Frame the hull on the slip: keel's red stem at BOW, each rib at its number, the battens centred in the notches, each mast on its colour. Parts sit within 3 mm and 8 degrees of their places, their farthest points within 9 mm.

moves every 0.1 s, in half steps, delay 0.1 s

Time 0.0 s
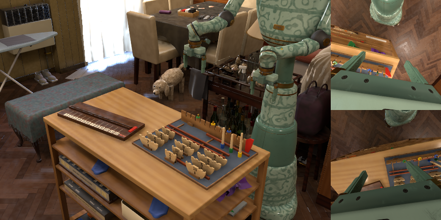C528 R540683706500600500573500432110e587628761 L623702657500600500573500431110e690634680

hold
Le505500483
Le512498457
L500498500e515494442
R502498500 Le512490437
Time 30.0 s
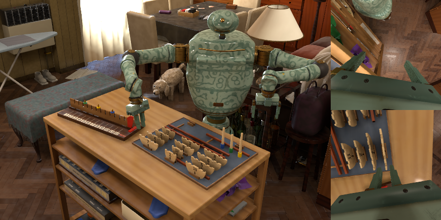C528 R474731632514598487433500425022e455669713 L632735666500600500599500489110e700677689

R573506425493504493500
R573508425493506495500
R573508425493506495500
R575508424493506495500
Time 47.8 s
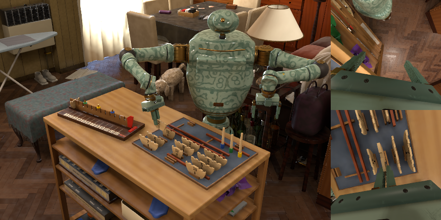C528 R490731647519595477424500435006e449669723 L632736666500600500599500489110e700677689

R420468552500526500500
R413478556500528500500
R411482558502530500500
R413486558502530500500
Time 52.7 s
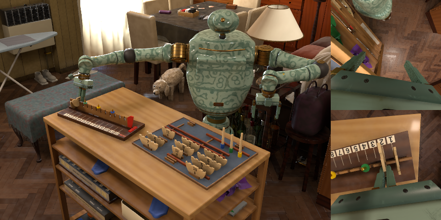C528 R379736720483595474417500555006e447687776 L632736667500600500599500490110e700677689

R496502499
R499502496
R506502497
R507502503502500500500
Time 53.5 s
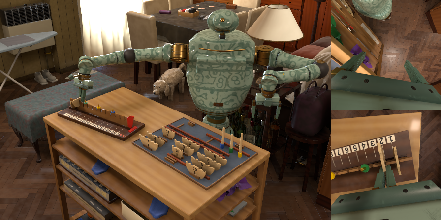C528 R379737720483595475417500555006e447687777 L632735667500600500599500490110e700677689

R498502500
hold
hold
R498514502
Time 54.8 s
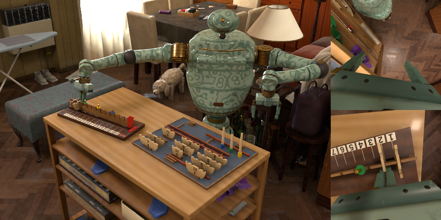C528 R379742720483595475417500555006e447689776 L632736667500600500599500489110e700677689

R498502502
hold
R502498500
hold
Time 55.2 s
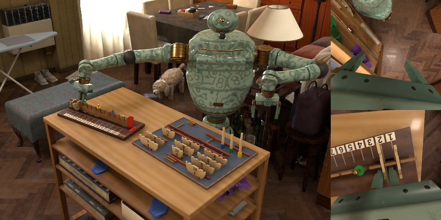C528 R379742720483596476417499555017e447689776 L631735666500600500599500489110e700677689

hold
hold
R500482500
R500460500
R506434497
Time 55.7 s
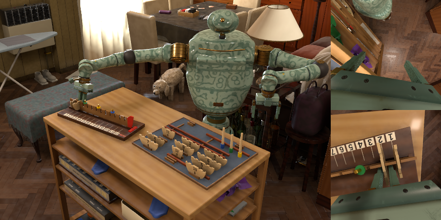C528 R379741720483596476417499555017e447689776 L631735667500600500599500489110e700677689

R517420491500496500500
R542428474500488500500e499488506
R567444456500482498500e504500509
R583468447500480498500e504504511
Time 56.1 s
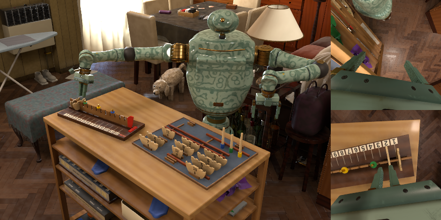C528 R383726717484596475414499552017e447685777 L632735667500600500599500490110e700677689

R589492444500478500500e504506509
R593502441500474500500e503510504
R594504439500474498500
R596506439500476498500
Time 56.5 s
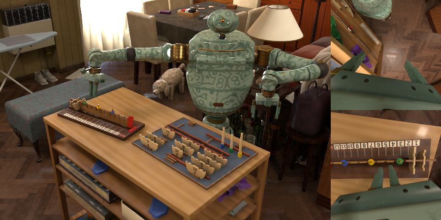C528 R402722705488596473407499537017e448686779 L632735667500600500599500489110e700677689

R596504441500476498500
R596504441500474498500
R596504441500474498503e492498471
R596504441500474498500
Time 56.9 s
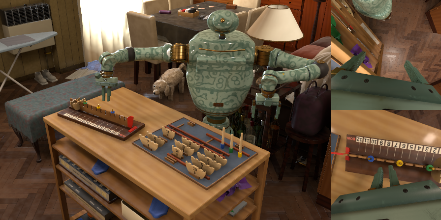C528 R423723692494596472402499519017e447685776 L632735667500600500599500489110e700677689

R594504439498474498500
R594506441500476498500
R594504441500476498500
R594504441498474498500
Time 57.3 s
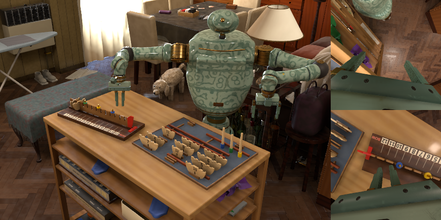C528 R443724679499596471400499500020e444681767 L632735667500600500599500490110e700677689

R596504441498474498500
R596504441500476498500
R596504441500476500500
R596504441500474500500
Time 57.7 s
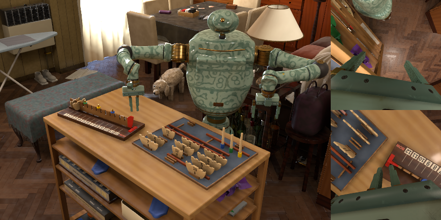C528 R464725666505596471402500482020e443674752 L632735667500600500599500489110e700677689

R595504443498474498500e518464413 Le500502500
R596504441498476498500
R594502441500476498500
R596502441500476498500
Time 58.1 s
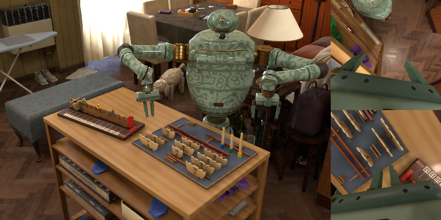C528 R484726653510596473407499464020e446666732 L632735667500600500599500489110e700677689

R596502441498476498500
R595504443498474498500
R593504443498474500503
R593504441500476500500e566490418
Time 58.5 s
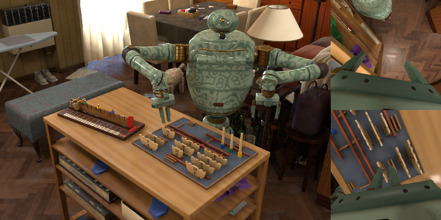C528 R505727640515596475415500447020e456663712 L632735666500600500599500489110e700677689

R593508443500476498500
R576528453498480498500
R554548465498486498500
R529548480
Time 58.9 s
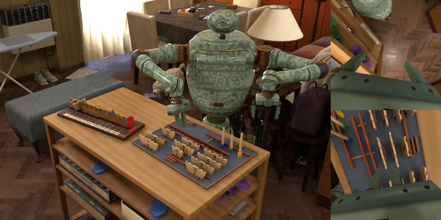C528 R524730628520596479426500433023e470664696 L632736666500600500599500489110e700677689

R509536494498498500500
R500520500
hold
hold
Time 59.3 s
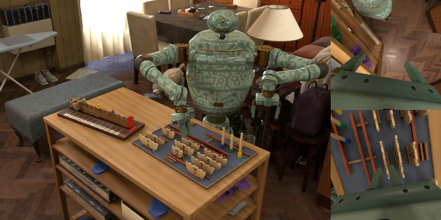C528 R528739625520596479428500431023e473668692 L632735666500600500599500489110e700677689

R500500500
hold
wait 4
R500510500
R500524502500500500496
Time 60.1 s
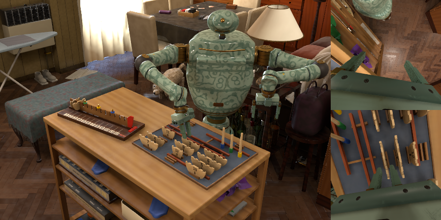C528 R528739625520596479428500431023e473668692 L632735666500600500599500489110e700677689

R498534502
R498540502500500500495
R500534500
R500526500
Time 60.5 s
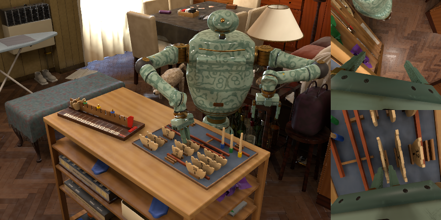C528 R528747625520596479428500431016e474672692 L632735666500600500599500489110e700677689

R500512502
hold
R500498500
R500500500500500500484
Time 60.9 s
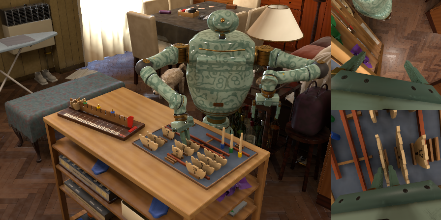C528 R528750625520596479428500431016e474674691 L632735666500600500599500489110e700677689

hold
hold
hold
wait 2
R500482502
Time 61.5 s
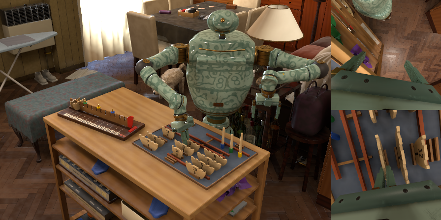C528 R528750625520596479428500431005e474674691 L632735666500600500599500489110e700677689

R498462502
R489440506500504500500
R477428517500506500500
R455432531500512500500
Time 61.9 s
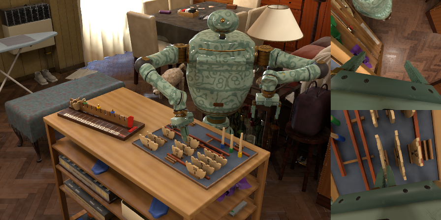C528 R527742626520596478427500432005e472670693 L632736666500600500599500489110e700677689

R433446544502518500500
R418462550502522500500
R413478556500524500500
R411484558500524500500e444492580
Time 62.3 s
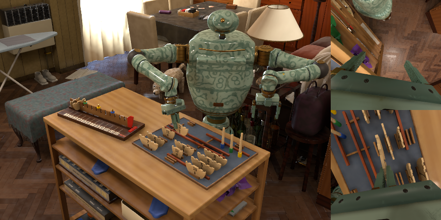C528 R513730634518595476419500441005e461664705 L632735666500600500599500489110e700677689

R409486558502524500500
R411486558502524500500
R411486556500526502500
R411486558500526502500
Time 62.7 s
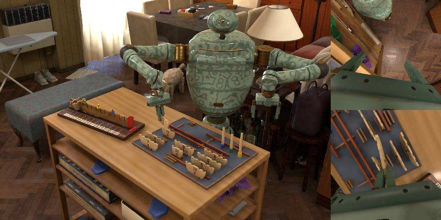C528 R494727647514595473410501457005e450664724 L632735666500600500599500489110e700677689

R409486558502524502500
R409486558502524502500
R409486558502526500500
R409486558500526500500
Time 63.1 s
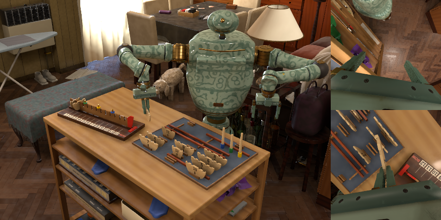C528 R475723659508595471403500475005e444670743 L632735666500600500599500489110e700677689

R409486558500524502500
R409486558502524502500
R409486556502524502500
R411484556500524502500
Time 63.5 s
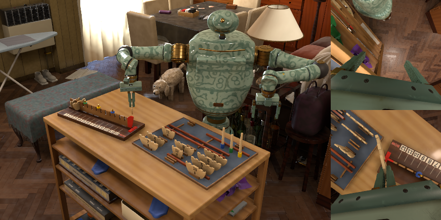C528 R455720672503595470400501493005e443678760 L632735667500600500599500489110e700677689

R409484558500526500500e510530549
R408486561502526500500e510528543
R407486559502526502500e509520535
R409484558502526502500e510516529
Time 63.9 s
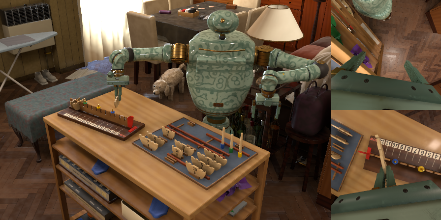C528 R436717685498595470401501512005e445684771 L632735667500600500599500489110e700677689

R411486558502524502500
R409486558500524502500
R408486561500526502500
R409484558500524502500
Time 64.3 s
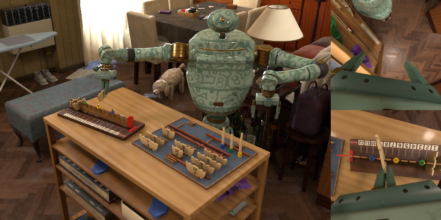C528 R417713697492595471405501530005e447686776 L632736667500600500599500490110e700677689

R410486560502524502500e501496504
R412496560502524502500e500498500
R417508555500524502500e500498500
R435534543500518502500e503506504
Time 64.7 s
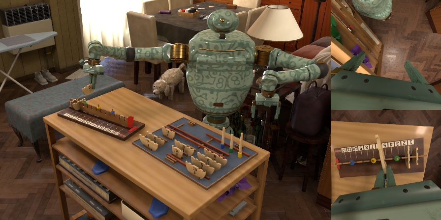C528 R397711710487595473412501547005e447685777 L632736667500600500599500489110e700677689

R459556528500512502500e503514506
R480554514e505520507
R493540503
R498520500500500500500
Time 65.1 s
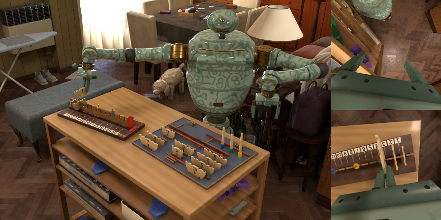C528 R387721717484595475417500555005e448688778 L631735667500600500599500489110e700677689

hold
hold
hold
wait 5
R502514500
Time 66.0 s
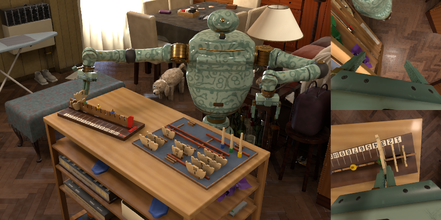C528 R387724717484595475417500555005e448688778 L632735667500600500599500489110e700677689

R502530500
R502534502
R500530502502500500500
R500528500
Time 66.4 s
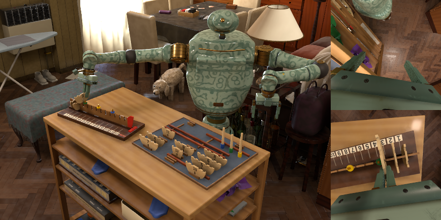C528 R387729717484595475417500555005e448690779 L631735667500600500599500489110e700677689

R502524500
R502518502
hold
hold
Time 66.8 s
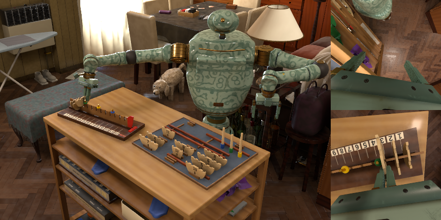C528 R387733717483596476417500555005e449691780 L632735667500600500599500489110e700677689

hold
R498510502
R498516502
R498518502
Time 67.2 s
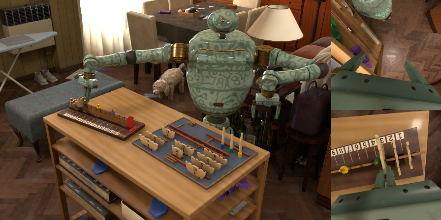C528 R387734717483596475417500555005e449691779 L632735667500600500599500489110e700677689

R498516502e502510498
R498512502
hold
hold
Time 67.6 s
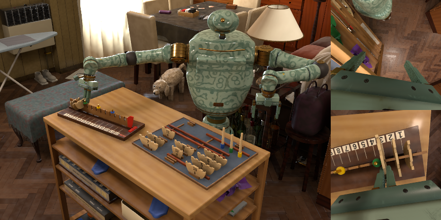C528 R387737717483596476417500555005e449692779 L632735667500600500599500489110e700677689

R500502502
R500504502
R500510502
R500516502
R500520502
R500522502
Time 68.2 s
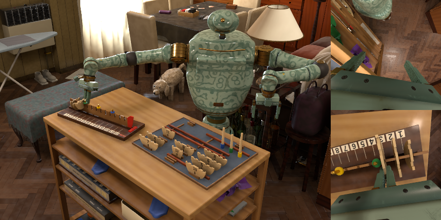C528 R387738717483595476417500555005e449693779 L632735667500600500599500489110e700677689

R500522502
R500520502
hold
hold
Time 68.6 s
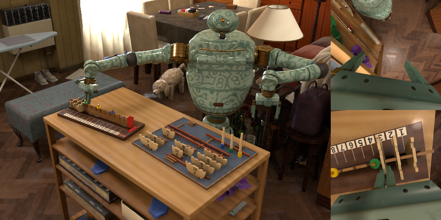C528 R387742717483595475417500555005e449694780 L632735667500600500599500489110e700677689

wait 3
R498504502502500498511
R498502502
hold
hold
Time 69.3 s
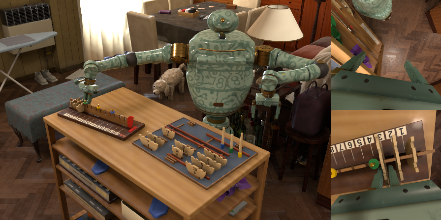C528 R387743717484596476417500555016e449694779 L632735667500600500599500489110e700677689

hold
hold
R500482500
R502460500
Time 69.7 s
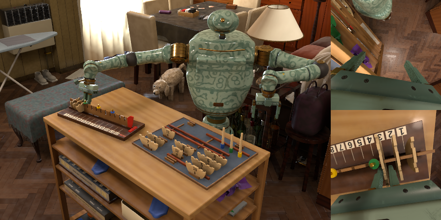C528 R387742717484596476417500555016e449694779 L632735667500600500599500489110e700677689

R506434497e498486500
R513420491500496500500e495480497
R535426471500486500500e495480495
R560440452500476500500
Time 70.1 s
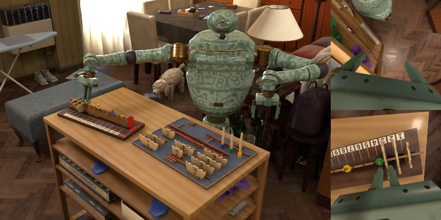C528 R388730716484596475416500554016e448690779 L632735667500600500599500489110e700677689

R576466438500470500500
R583492433500466500500
R584502431500466500500e495500483
R586504430500466498503e493500477
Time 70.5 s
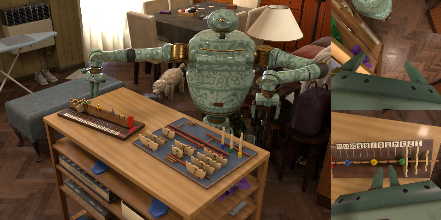C528 R404722703489596473406499535016e447687778 L632736667500600500599500490110e700677689

R586504430500466498500
R586504430500466498500
R587506432498466498500
R588504430498464498500
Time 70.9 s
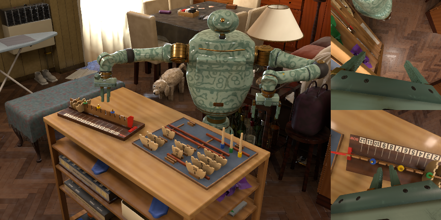C528 R422723688497596472401500510019e445685771 L632735667500600500599500489110e700677689

R588504430500464498500
R587504432500466500500
R587504432498466500500
R587504432498466498500
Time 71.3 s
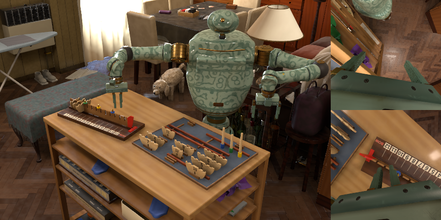C528 R441724672504596472401500484019e443678760 L632735666500600500599500489110e700677689

R586504430498466498500
R586504430500466498500e509458421
R587504432500466498500e516458415 Le500496500
R585504433498466498500e522464414
